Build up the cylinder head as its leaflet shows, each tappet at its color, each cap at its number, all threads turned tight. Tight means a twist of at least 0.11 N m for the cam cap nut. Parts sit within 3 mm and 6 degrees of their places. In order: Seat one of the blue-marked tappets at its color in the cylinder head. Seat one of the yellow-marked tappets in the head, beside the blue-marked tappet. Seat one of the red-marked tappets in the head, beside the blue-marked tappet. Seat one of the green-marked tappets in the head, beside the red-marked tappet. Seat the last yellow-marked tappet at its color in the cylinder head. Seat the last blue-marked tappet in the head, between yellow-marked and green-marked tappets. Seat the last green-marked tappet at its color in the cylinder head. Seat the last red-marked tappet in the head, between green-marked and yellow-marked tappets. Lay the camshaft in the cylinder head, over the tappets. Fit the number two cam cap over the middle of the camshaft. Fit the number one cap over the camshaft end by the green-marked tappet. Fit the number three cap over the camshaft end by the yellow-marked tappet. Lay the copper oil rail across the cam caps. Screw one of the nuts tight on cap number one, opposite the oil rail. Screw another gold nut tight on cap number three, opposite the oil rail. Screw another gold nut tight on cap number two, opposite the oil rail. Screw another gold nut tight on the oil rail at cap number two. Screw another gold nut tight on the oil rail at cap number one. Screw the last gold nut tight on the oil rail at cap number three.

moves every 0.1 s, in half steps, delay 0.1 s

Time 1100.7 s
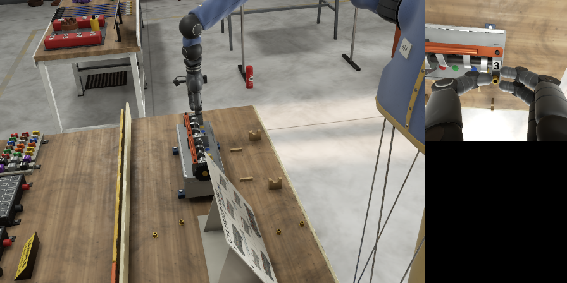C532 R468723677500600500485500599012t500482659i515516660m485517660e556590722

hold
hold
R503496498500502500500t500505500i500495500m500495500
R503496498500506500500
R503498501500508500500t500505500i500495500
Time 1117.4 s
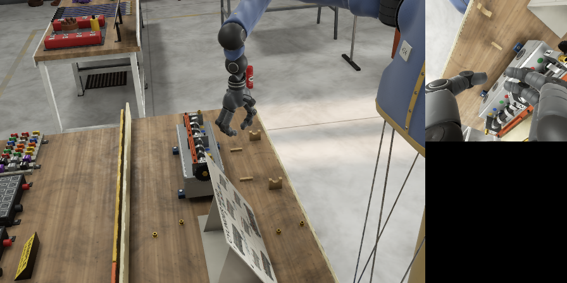C532 R509715619499600501424500435032t500472659i515526660m485526660e546605715

R562498409502436499500
R562500409502438499500
R562502409499438498500
R564506411499438498500
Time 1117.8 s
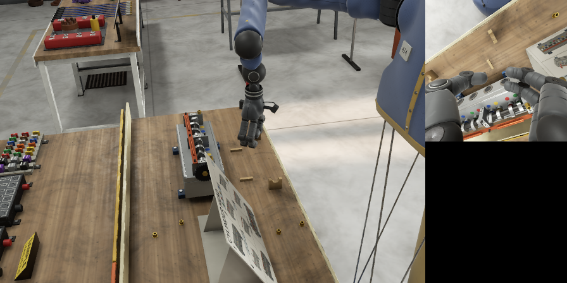C532 R522715600499600501463501407032t500472659i515526660m485526660e533607702

R563510414499438498500
R563514414501440497500
R562520412502442499500
R560526413500442500500
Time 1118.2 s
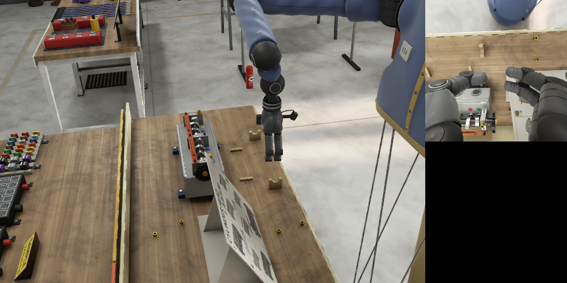C532 R536718581500600501509501400032t500472659i515526660m485526660e519612683

R560534416499444498500e428394356
R557542420499448498500e429372341
R557558420500444500500e442432342
R557576422500444500500e464522368
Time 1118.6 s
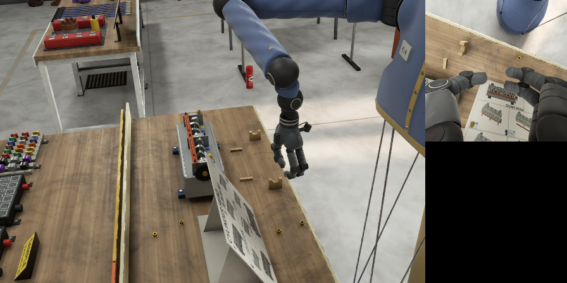C532 R547724564500600500545501411032t500472659i515526660m485526660e505605655

R543580441499454498500e488570419
R531584460499462498500e497580452
R521584474497468499500e504576473
R513578484498476501500e507572493
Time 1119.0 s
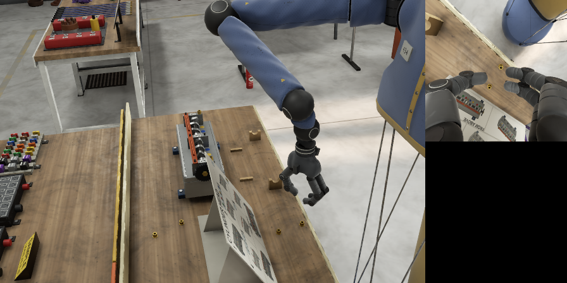C532 R557742551500600501575501433032t500472659i515526660m485526660e499614630

R506558491498484501500e513566513
R504542495500490500500e513556523
R502520499e508528519
hold
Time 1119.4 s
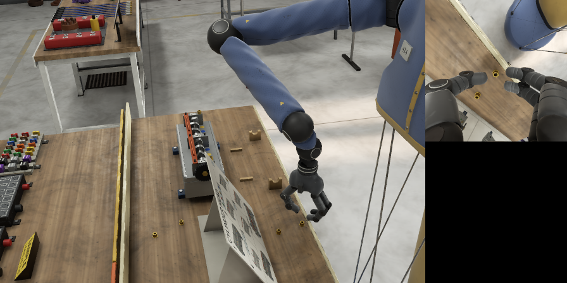C532 R558756548500600501583500445032t500472659i515526660m485526660e501629629

hold
hold
hold
R502510496500526500500t500507500i500495500m500495500
R503520493498550501500
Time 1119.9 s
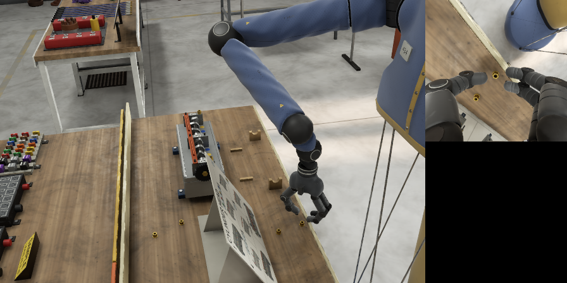C532 R558757548500600501583500445032t500472659i515526660m485526660e501629629

R505524492498560501500i500495500m500495500
R503520493500556500500t500503500i500495500m500495500e507524507
R504516495500534500500i500495500m500495500
R503510498t500502499i500495500m500495500
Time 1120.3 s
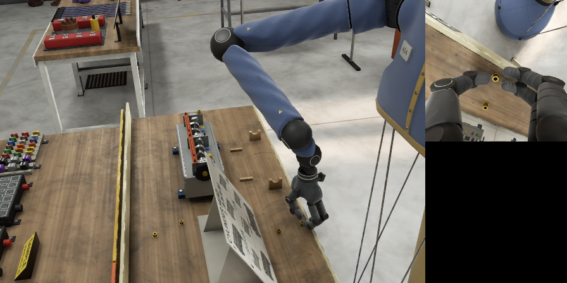C532 R558762547500600500555500417019t500479659i515521660m485521660e503636630

R502506499t500503499i500495500m500495500
R502502499t500504500i500495500m500495500
Ri500495500m500495500
Rt500504500i500495500m500495500
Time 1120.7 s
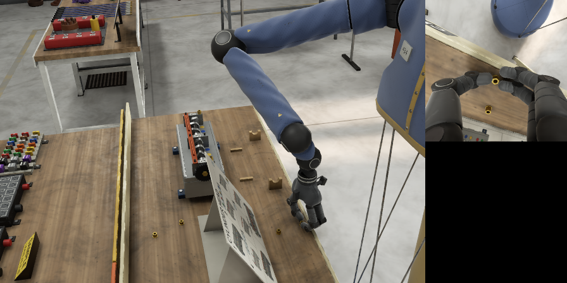C532 R559764547500600500551500414010t500482658i515515660m485514660e503637630

Rt500499500i500495500m500500499
Ri500495500m500501500
Rt500502498i500500499m500498498
Rt500505497i500499498m500495498
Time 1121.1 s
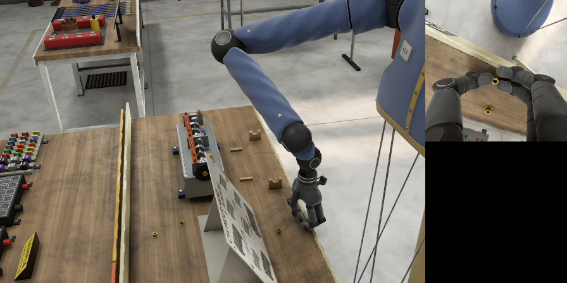C532 R559764547500600500551500414005t500483659i515509660m485513660e503637630

Rt500507497i500498498m500494498
hold
Rm500493497
hold
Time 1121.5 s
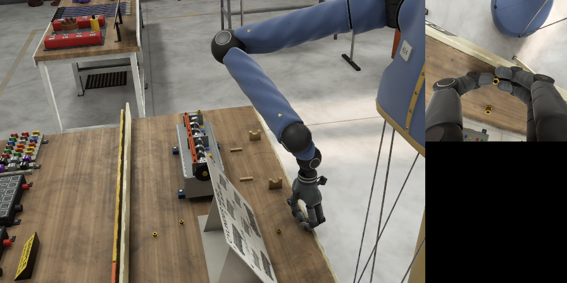C532 R559764547500600500551500414003t500485658i515507658m485513660e503637630

Rt500506497i500499499m500492496
hold
R502500499
hold
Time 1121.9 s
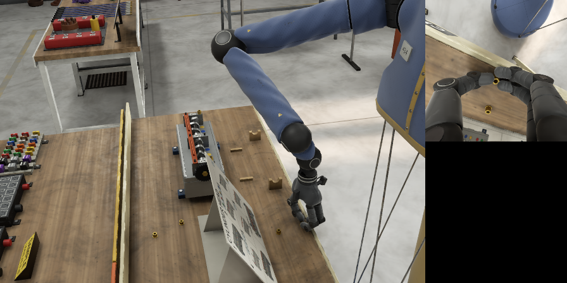C532 R559764547500600500551500414002t500485658i515506657m485513660e503637630

hold
R502476499501498502500
R502450499501492502500
R498420501500478500500
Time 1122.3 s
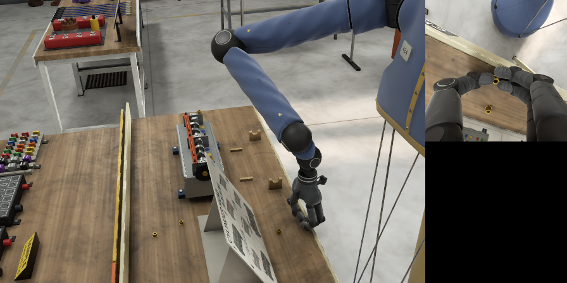C532 R559762547500600500552500414002t500485658i515506657m485513661e503636630

R495402508502462499500e484414515
R485394514502450499500e488400522
R475394524502442499500e497400543
R465402537502436499500e507406569
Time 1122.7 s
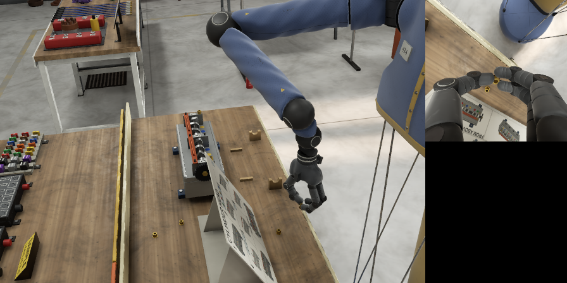C532 R556743549499600500572500431002t500485659i515506657m485513661e500619632

R455410548502432499500e516410590
R447428554502430499500e525426601
R445442558502428499500e533442602
R441454560502428499500e539452604
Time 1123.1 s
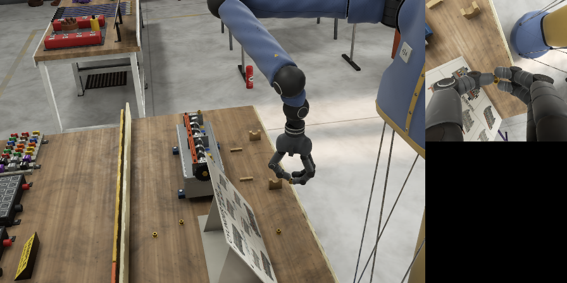C532 R547725559499600500596500474002t500485659i515506657m485513661e503600649

R441468560502430499500e542466601
R438472559503430501500e540454586
R441480563503430501500e541458578
R441486560503430501500e543472580
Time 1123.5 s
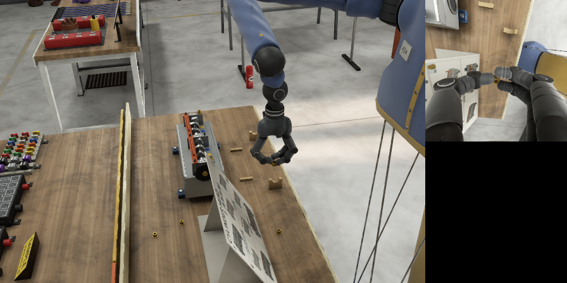C532 R533717573500600500596500527002t500485659i515506657m485513661e511590669

R441490560500430500500e547490579
R441492563500430500500e546492570
R441496563501432502500e542492561
R439498564503430501500
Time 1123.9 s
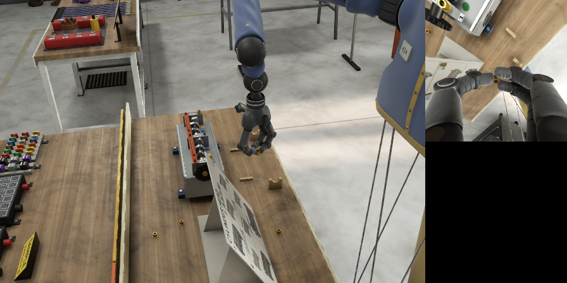C532 R520715586500600500570500571002t500485659i515506657m485513661e521585684

R438496562503430501500
R436496563501430502500
R438498567500432500500e538496547
R433498570500434500500e534492537
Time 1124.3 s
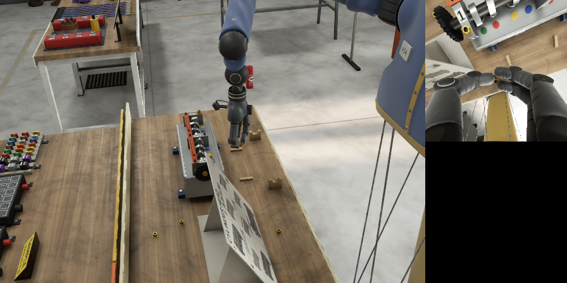C532 R506715601500600500525500597002t500485659i515506657m485513661e529584695

R429496570501434502500e531494537
R429500575501434502500e528498532
R427500574501438502500
R432502571503448501500
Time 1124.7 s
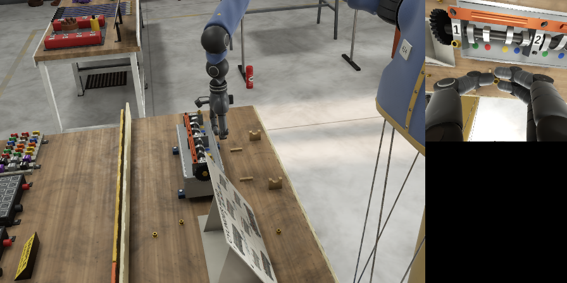C532 R490715617500600500476500597002t500485659i515506657m485513661e535582703

R437502565501458502500
R454510547501470502500
R475518528501484502500t500505498m500491496
R490516511501492502500
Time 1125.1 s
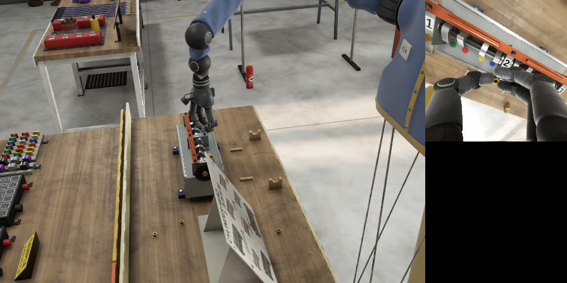C532 R476717631500600500446500584002t500485659i515506657m485513661e538583706

hold
R502498496501500502500
hold
hold
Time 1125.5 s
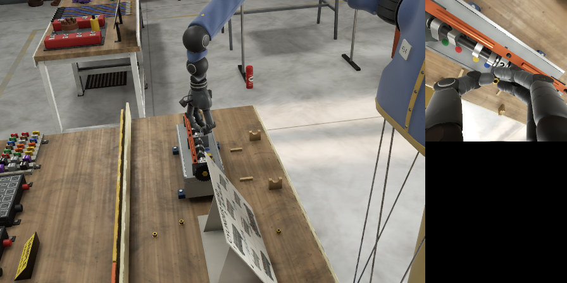C532 R475720632500600500443500582002t500485659i515506657m485513661e538584706

hold
hold
hold
R503494498
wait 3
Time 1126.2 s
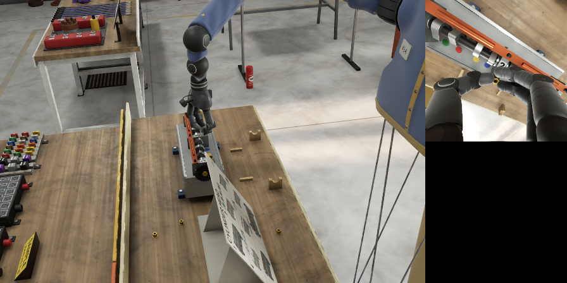C532 R475719632499600500443499582002t500485659i515506657m485513661e538584706

R503500498500478500500e497496495
R505504497500462500500
R505506497500472500500
R506508498502494499500
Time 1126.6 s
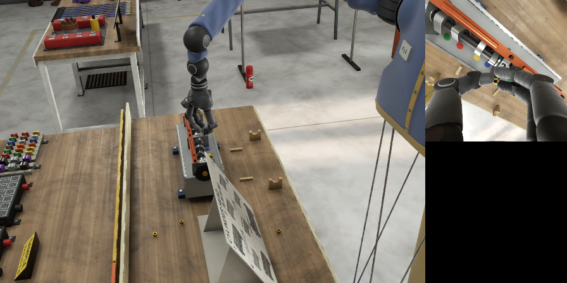C532 R475720632499600500432499573002t500485659i515506657m485513661e537583705

R502506499500522500500
R500504500500546500500
R501502504500570500500
R501498504499590503500t500505497i500499500m500490494e504518507
